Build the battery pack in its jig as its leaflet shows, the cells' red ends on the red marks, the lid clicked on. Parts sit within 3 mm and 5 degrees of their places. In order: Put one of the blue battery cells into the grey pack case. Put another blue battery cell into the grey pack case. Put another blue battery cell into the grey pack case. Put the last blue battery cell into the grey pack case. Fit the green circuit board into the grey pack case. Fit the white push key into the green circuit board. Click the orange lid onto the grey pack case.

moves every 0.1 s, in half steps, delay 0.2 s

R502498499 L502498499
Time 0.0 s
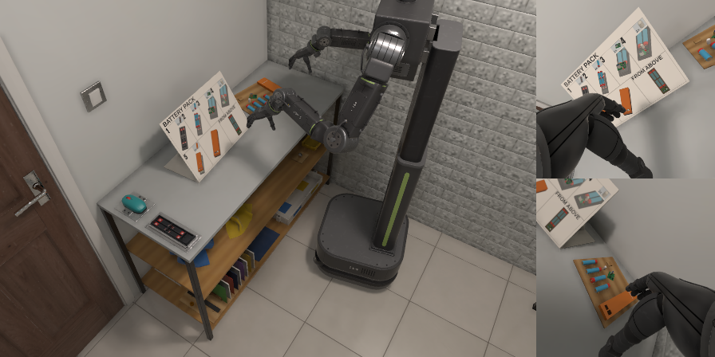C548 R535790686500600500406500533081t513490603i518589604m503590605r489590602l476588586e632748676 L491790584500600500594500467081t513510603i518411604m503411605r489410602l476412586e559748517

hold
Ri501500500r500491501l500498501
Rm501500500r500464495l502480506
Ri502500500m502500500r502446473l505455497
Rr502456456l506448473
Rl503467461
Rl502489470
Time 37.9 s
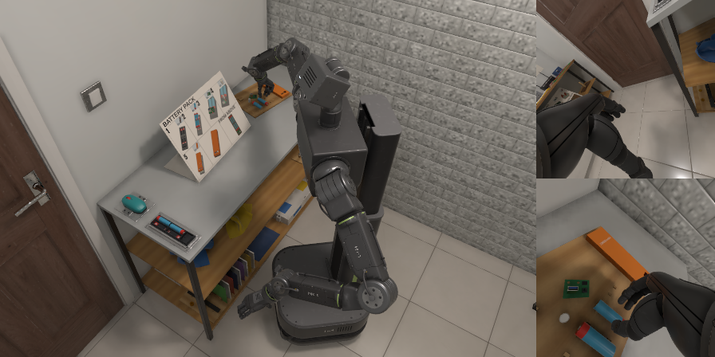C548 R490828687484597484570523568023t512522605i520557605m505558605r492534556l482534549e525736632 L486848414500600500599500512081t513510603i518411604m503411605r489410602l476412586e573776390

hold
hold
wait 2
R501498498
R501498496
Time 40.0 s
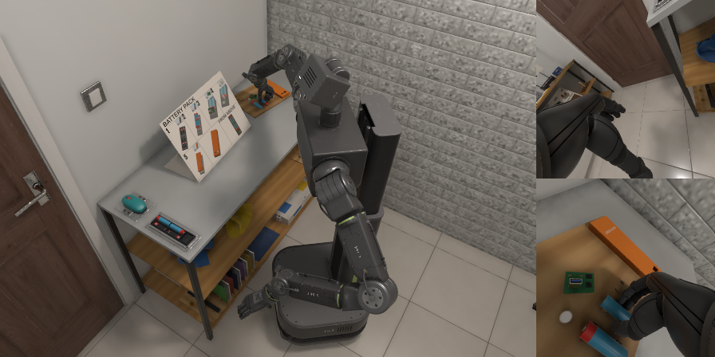C548 R490836686484598485571522567022t512522605i520556606m505557605r492534556l482534549e522743632 L486848414500600500599500512081t513510603i518411604m503411605r489410602l476412586e573776390

Rt500503499i500498499m500499499
Rt501508497i499496498m500497498r500500499l500500499
Rt501513496i499494498m500496497r500500497l500500498
Rt501513496i499494498m500495498
R501498498502500499500i499493498l501500498
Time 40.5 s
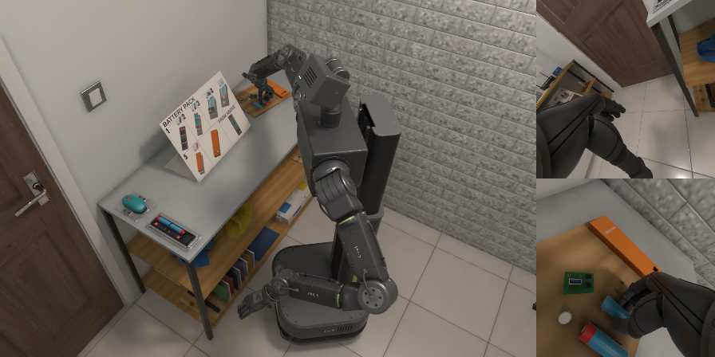C548 R490836686484598485571522567015t513525604i520552605m505553605r492534556l482533550e522743632 L486848414500600500599500512081t513510603i518411604m503411605r489410602l476412586e573776390

R501494498r500500498l501500498
R501474498500498500500r500500498
R501452489498492501500r500500498l500500498
R500434454498480501500
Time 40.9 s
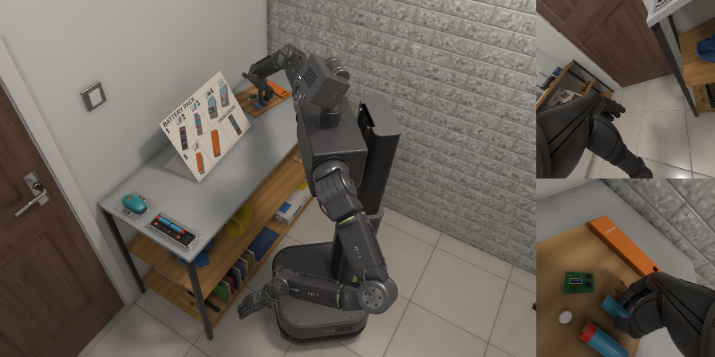C548 R490836686484598485571522567014t513526604i520552605m505553605r492534553l483533547e522743632 L486848414500600500599500512081t513510603i518411604m503411605r489410602l476412586e573776390

R499432411500468500500r500500498l500500498
R494448369502454499500
R489468343502446499500
R482486331500438500500m500494498r500501498l500501499e524442489
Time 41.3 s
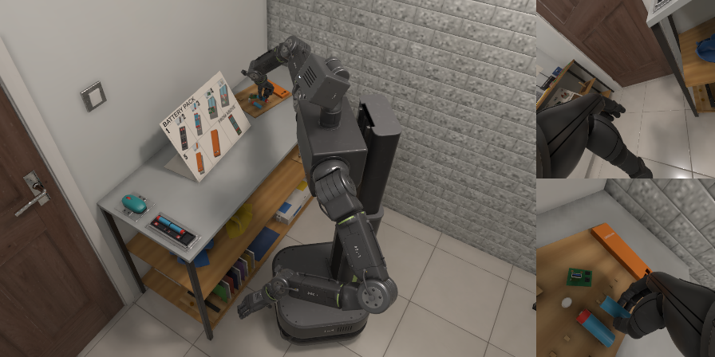C548 R490827680486598484564522574014t512526604i520552605m505553605r492534550l482533545e526731632 L486848414500600500599500512081t513510603i518411604m503411605r489410602l476412586e573776390

R476494326499434498500e517466493
R469498328500430500500
R462498328500428500500
R455500330500424500500
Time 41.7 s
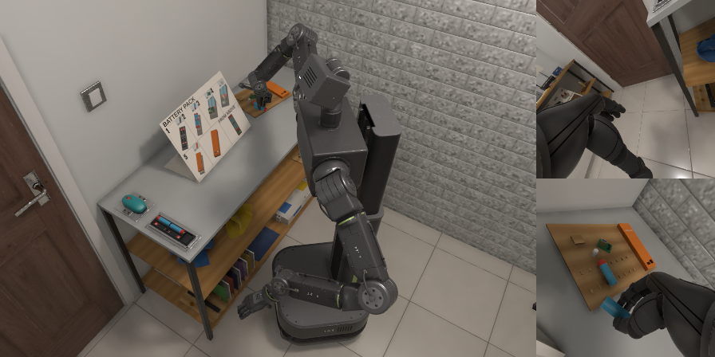C548 R487824653493598482536520591014t512526604i520552605m506552605r492534548l482534544e531719631 L486848414500600500599500512081t513510603i518411604m503411605r489410602l476412586e573776390

R447500332500420500500
R441500334501418502500
R438500337502416501500
R433498340502416501500
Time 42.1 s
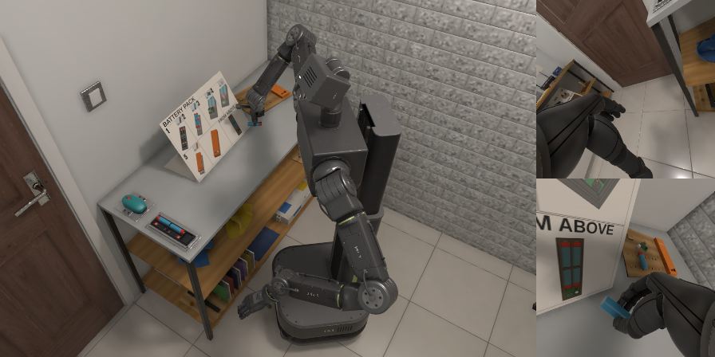C548 R480823625502598482494518598014t512526604i520552605m506552605r492534548l482534544e529722631 L486848414500600500599500512081t513510603i518411604m503411605r489410602l476412586e573776390

R427498342501414502500
R421498345501414504500
R419500346501412504500
R414500349501412504500
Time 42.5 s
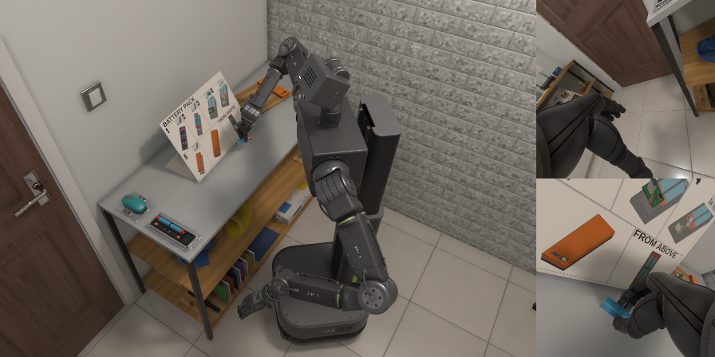C548 R469823598510599486447517583014t512526604i520552605m506552605r492534548l482534544e522738632 L486848414500600500599500512081t513510603i518411604m503411605r489410602l476412586e573776390

R411500352499412504500
R407498353499414504500e419598437
R406498355500414506500e413580428
R404498356500416506500e409564421
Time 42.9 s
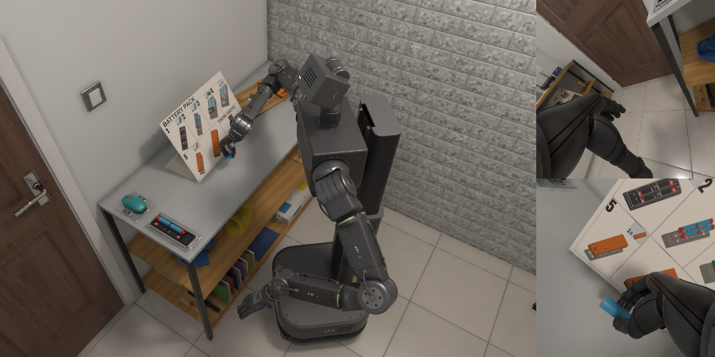C548 R454824573514599493413516546014t512526604i520552605m506552605r492534548l482534544e510760626 L486849414500600500599500512081t513510603i518411604m503411605r489410602l476412586e573776390

R400498359500416506500t503512497r500501499l500501499
R399498361497418505500
R397498364497420505500
R396498364497424505500
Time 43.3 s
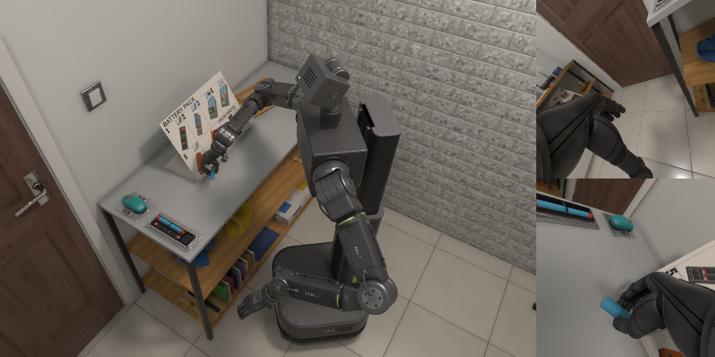C548 R437824548514599501401514499014t512526604i520552605m506552605r492535548l482534543e495772613 L485849414500600500599500512081t513510603i518411604m503411605r489410602l476412586e573776390

R394498365497428505500
R394498367497432505500
R393498369495436505500
R399500376495442503500
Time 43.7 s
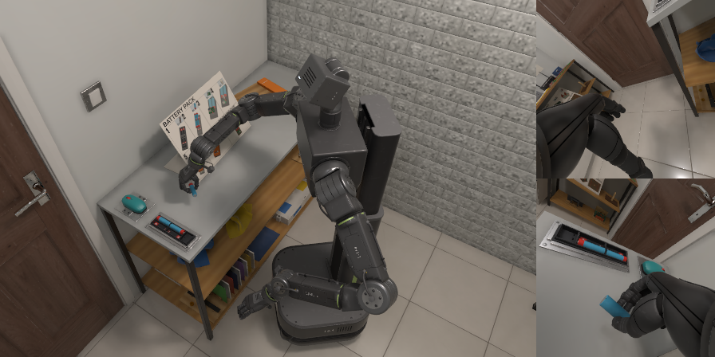C548 R419824526511599506412513455014t514526605i520552605m506552605r492535547l482535543e479776595 L486849414500600500599500512081t513510603i518411604m503411605r489410602l476412586e573776390

R406504386495450503500t500512496i499494498r499501500
R421512405497460505500
R437522426497470505500
R461528455499480504500
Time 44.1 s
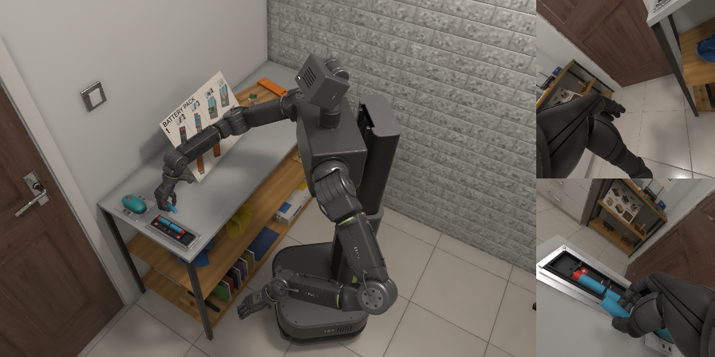C548 R401824504508599507433511426014t514526604i520552605m506552605r492535547l482535543e467773569 L485849414500600500599500512081t513510603i518411604m503411605r489410602l476412586e573776390

R482530478
R495522495
R499512502499500502500
hold
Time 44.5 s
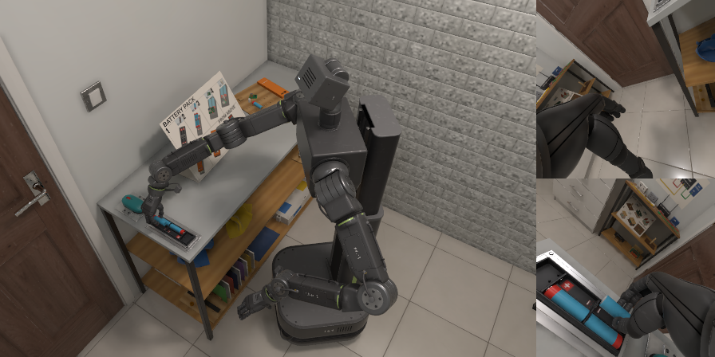C548 R393828494506600508445510417014t513526604i520552605m506552605r491536547l482535543e464769548 L486849414500600500599500512081t513510603i518411604m503411605r489410602l476412586e573776390

hold
hold
hold
hold
R503498505
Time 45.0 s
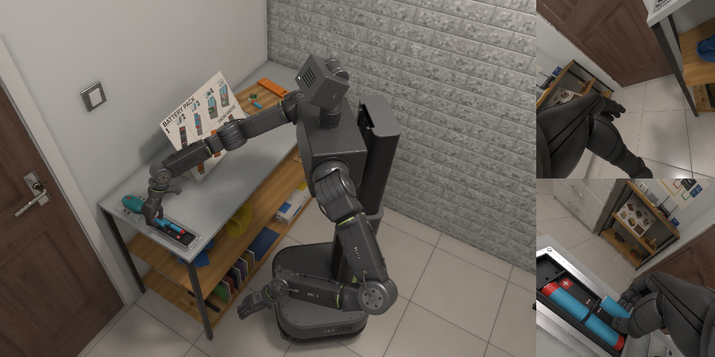C548 R392830494505600507445509417014t513526604i520552605m506552605r491536547l482535543e464769546 L486849414500600500599500512081t513510603i518411604m503411605r489410602l476412586e573776390

R504496507
hold
hold
hold
hold
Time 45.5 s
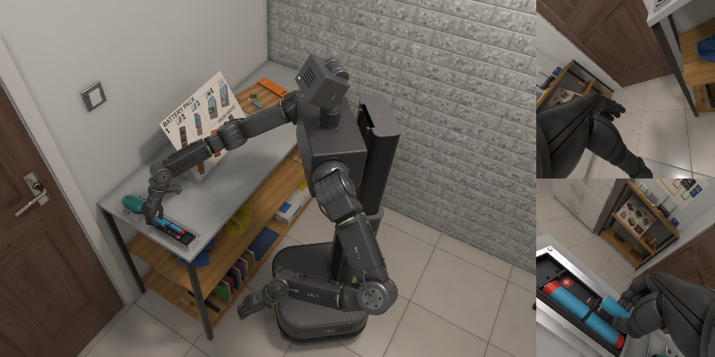C548 R392830494505600507445509417014t513526604i520552605m506552605r491536547l482535543e464769548 L486849414500600500599500512081t513510603i518411604m503411605r489410602l476412586e573776390

R502500501
R503504503
R503508503501500502500
R503512503
R502512501
R502510501
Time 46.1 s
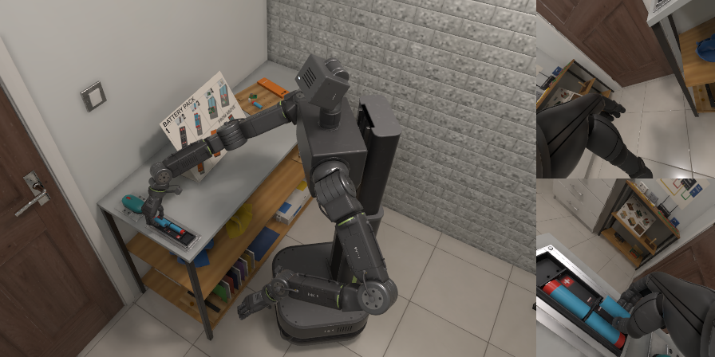C548 R392831494505600507445509417014t513526604i520552605m506552605r491536547l482535543e464770547 L486849414500600500599500512081t513510603i518411604m503411605r489410602l476412586e573776390

R502510501
R502508501
hold
hold
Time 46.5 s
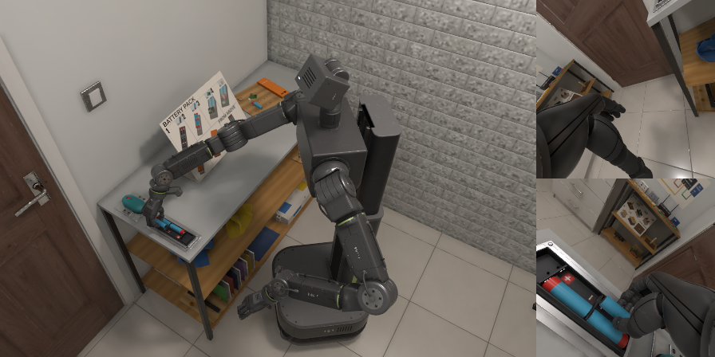C548 R392833494504600508445509417014t513526604i520552605m506552605r491536547l482535543e465770546 L486849414500600500599500512081t513510603i518411604m503411605r489410602l476412586e573776390

R503500503
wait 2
Rt500508498i500496499m499497499
Rt500502500i500499500m500499500
Rt500499500i500501500m500501500
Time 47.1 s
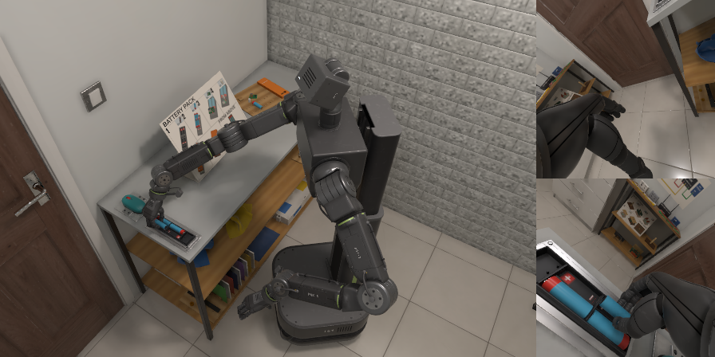C548 R392833494504600508445509417013t513526604i520552605m506552605r491536547l482535543e465770545 L486849414500600500599500512081t513510603i518411604m503411605r489410602l476412586e573776390

R503500503502500499500t500498500i500501500
Rt500498500i500502500m500502500
Rt500496500i500502500m500502500
Rt500495500i500503500m500503500
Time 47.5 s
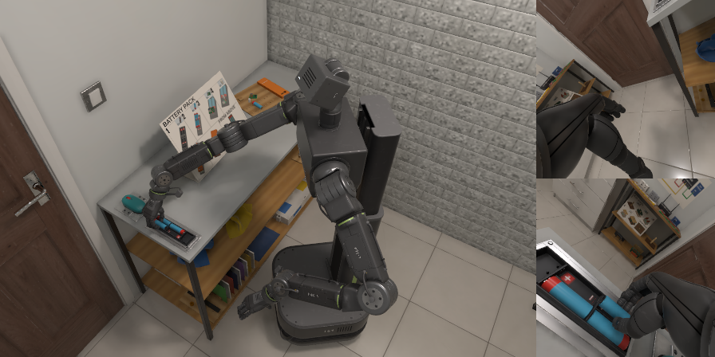C548 R392834494505600508445509417015t513526604i520554605m506553605r491536547l482535543e465770545 L486849414500600500599500512081t513510603i518411604m503411605r489410602l476412586e573776390

R503496503t500494501
R503476505500502500500t500493501
R509456512498506501500
R529446538498518501500m500501500r500499501l500500501
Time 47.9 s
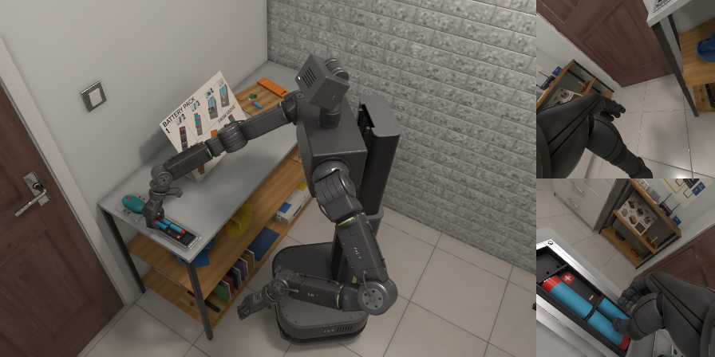C548 R392833494505600509445510417020t513524604i520556605m506556605r491536547l482535543e465770545 L486849414500600500599500512081t513510603i518411604m503411605r489410602l476412586e573776390

R553450567500528500500t500501500i500501500r500499504e509514649
R578466597499542498500r500499503l500498504
R595478615499550496500r501498503l501497504
R604492627499560496500r500499504l501499504
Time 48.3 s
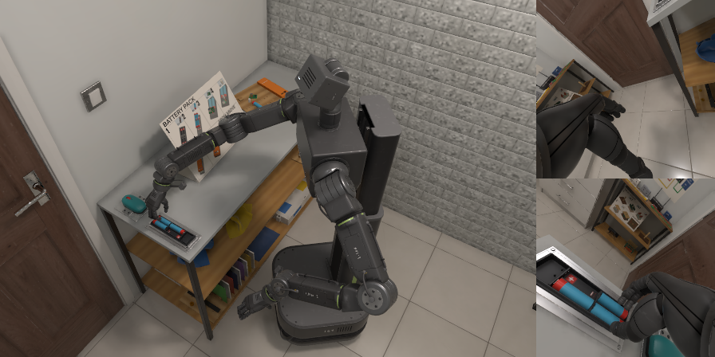C548 R397825501505600508436509424025t513520605i520557605m506557605r491535549l481535544e465772560 L486849414500600500599500512081t513510603i518411604m503411605r489410602l476412586e573776390

R606496633501564496500l501500503
R604500636501570496500r500501503
R603500638500572494500r500500502
R601500639500576494500l500500501
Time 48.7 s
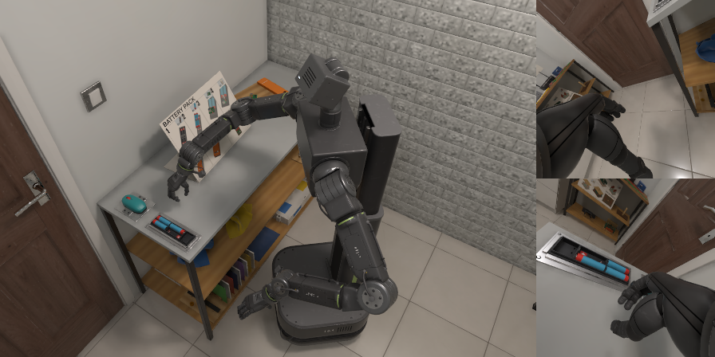C548 R414823522508600506414510450024t513521604i520558606m506557605r491534554l482533549e474775589 L486849414500600500599500512081t513510603i518411604m503411605r489410602l476412586e573776390

R599500639500580494500
R597500640501582496500e582462592
R595500640501584496500e575440586
R595500640500584494500e572430576
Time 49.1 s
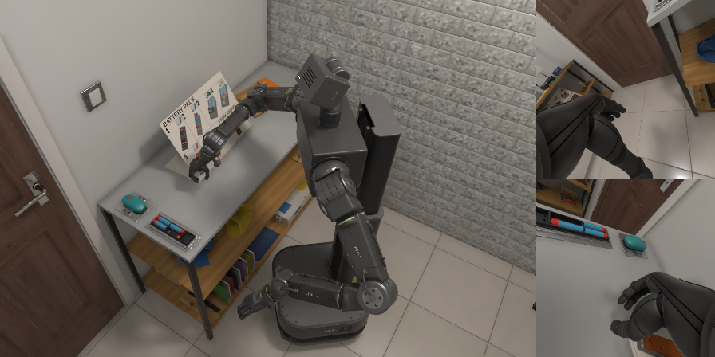C548 R432824545512599500401512492024t513521604i520558606m506557605r492534555l482533550e490774608 L486849414500600500599500512081t513510603i518411604m503411605r489410602l476412586e573776390

R593500639500586494500
R591500639500586494500
R587500638498586494500
R585500641498584494500
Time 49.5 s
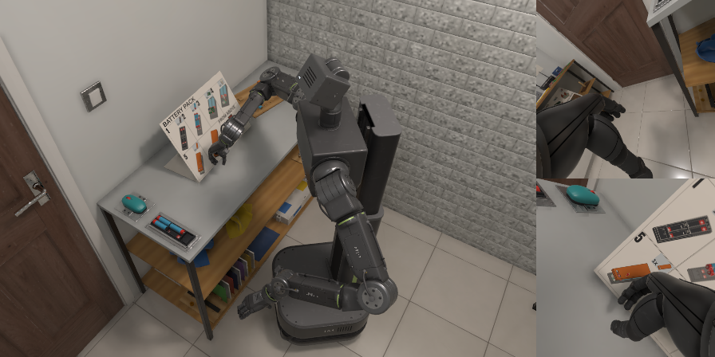C548 R448824568513599494410514540024t513521604i520558606m506557605r492534555l482533550e503763622 L486849414500600500599500512081t513510603i518411604m503411605r489410602l476412586e573776390

R585498641499584496500
R584498643499586496500
R582498646497586497500
R579498649497586497500
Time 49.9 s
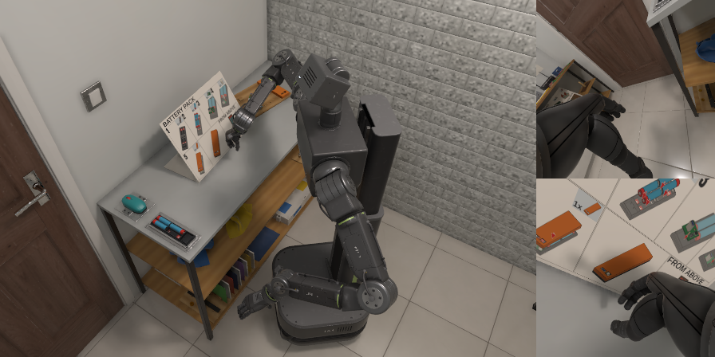C548 R462824591510599486440517578024t513521604i520558606m506557605r492534555l482533550e516748630 L486849414500600500599500512081t513510603i518411604m503411605r489410602l476412586e573776390

R578498651498584499500
R572498655498584499500
R569498658498582499500
R561498660498578499500
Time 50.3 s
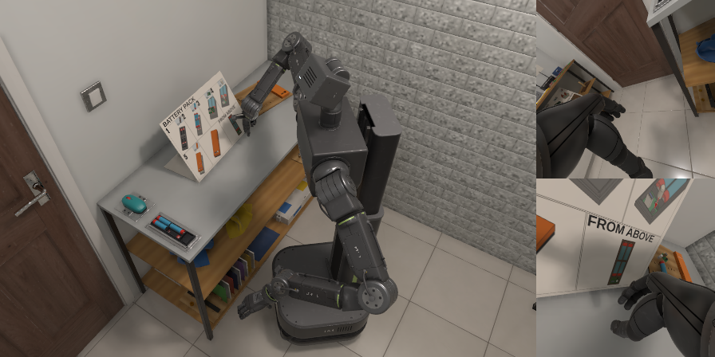C548 R475824616503598481485520597024t513521604i520558606m506557605r492534555l482533550e526730632 L486849414500600500599500512081t513510603i518411604m503411605r489410602l476412586e573776390

R555498661500574500500
R543498662500570500500
R533498663500568500500
R515498656498560501500
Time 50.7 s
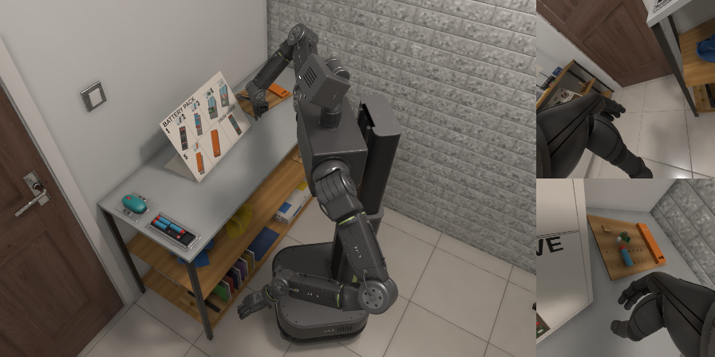C548 R486824643494598480530521593024t513521604i520558606m506557605r492534555l482533550e532720631 L486848414500600500599500512081t513510603i518411604m503411605r489410602l476412586e573776390

R495500644499554502500
R479508622501544502500
R469518595502534499500
R472526559502522499500
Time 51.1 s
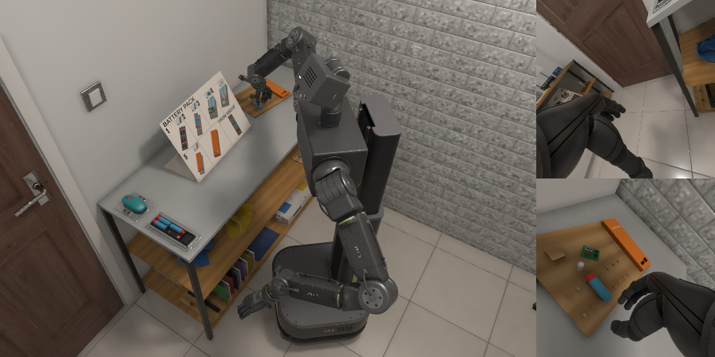C548 R488824669486597482560523576024t513521604i520558606m506557605r492534555l482533550e530724632 L486848414500600500599500512081t513510603i518411604m503411605r489410602l476412586e573776390

R483530529502512499500
R494524508502506499500
R498514499
hold
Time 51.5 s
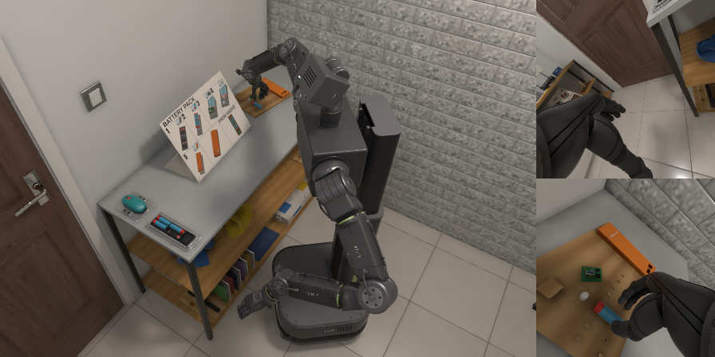C548 R483828680484597484570523568024t513521604i520558606m506557605r492534555l482533550e524736632 L486848414500600500599500512081t513510603i518411604m503411605r489410602l476412586e573776390

hold
hold
hold
hold
R501500498
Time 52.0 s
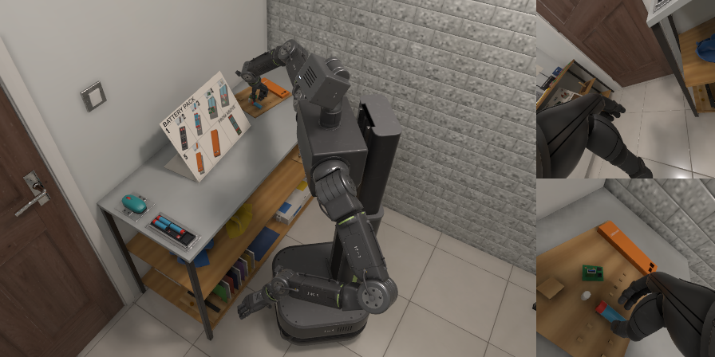C548 R483829680484597484570522567024t513521604i520558606m506557605r492534555l482533550e523738632 L486848414500600500599500512081t513510603i518411604m503411605r489410602l476412586e573776390

R501500496
hold
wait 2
R501514498
R501530498
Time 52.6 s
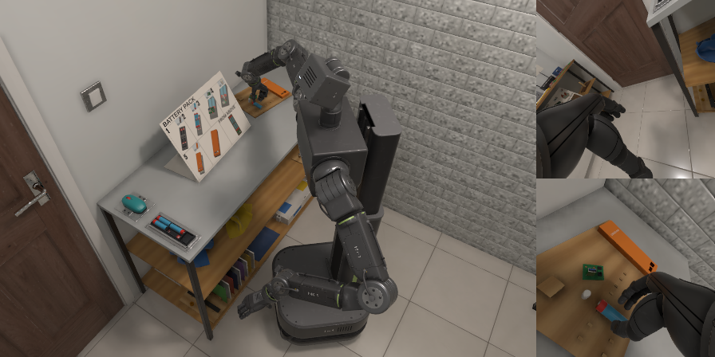C548 R483829679484597484570522567024t513521604i520558606m506557605r492534555l482533550e523738632 L486848414500600500599500512081t513510603i518411604m503411605r489410602l476412586e573776390

R501538498
R501532498
R502518499
R501508498
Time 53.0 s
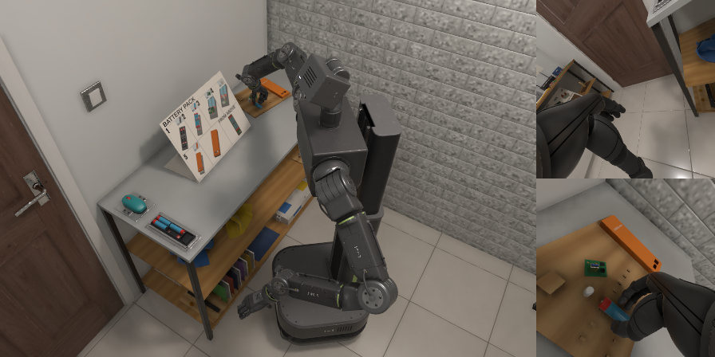C548 R483834679484597484570523567024t513521604i520558606m506557605r492534555l482533550e522741632 L486848414500600500599500512081t513510603i518411604m503411605r489410602l476412586e573776390

hold
hold
Rt500503500i500496500m500497500
Rt500505500i500494500m500495500
Rm500495500
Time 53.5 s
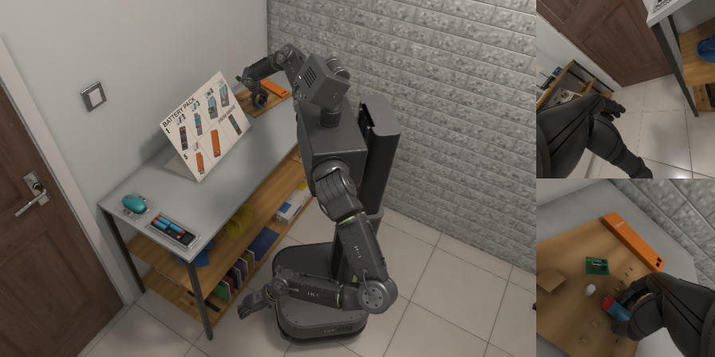C548 R483836679484597484570522567024t513521604i520558605m506557605r492534555l482533550e521743632 L486848414500600500599500512081t513510603i518411604m503411605r489410602l476412586e573776390

Rt500504500i500496500m500495500
Rt499500500i499498500m500499500
Rt500505499i499496499m499498499
Rt500509497i499494498m499496498r500500498l500500498
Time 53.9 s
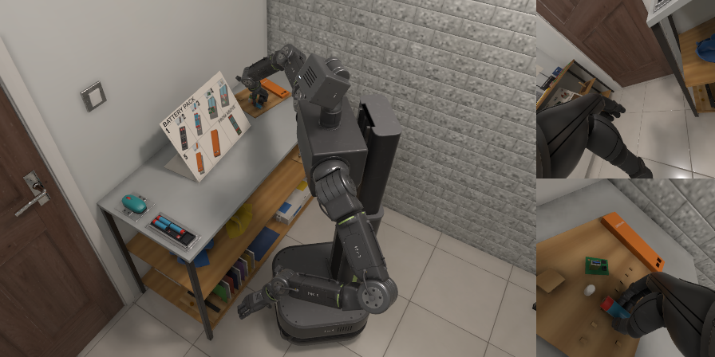C548 R483836679484597484570522567016t513525605i521553606m506553606r492534555l482533550e521743632 L486848414500600500599500512081t513510603i518411604m503411605r489410602l476412586e573776390

Rt501512496i499493497m499494497
Ri499494498r500500497l501500498
R501494498t501512497i499493498m500494498l501501498
R501476498500496500500r500500498
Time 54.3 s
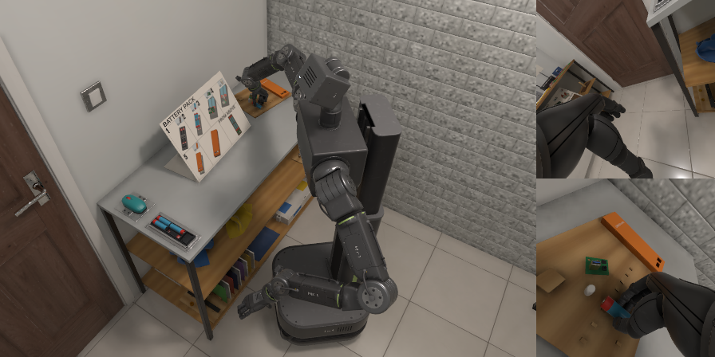C548 R483836679484597484570522567014t513526604i520552605m505552605r492534554l482533548e521743632 L486848414500600500599500512081t513510603i518411604m503411605r489410602l476412586e573776390

R504454491500492500500r500500498l500500498
R511434462500480500500r500500498l500500498
R519430423500468500500
R520446381500456500500r500500498l500500498e555404496
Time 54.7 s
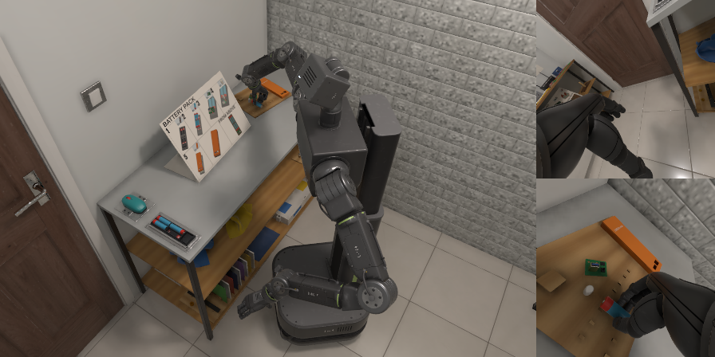C548 R483832678485597484568522569013t513526604i520552605m505552605r492534551l482534546e522740632 L486848414500600500599500512081t513510603i518411604m503411605r489410602l476412586e573776390

R514468351500446500500
R502486336500440500500
R489496333501434498500t501512496r500501499l500501499
R474500333501430498500
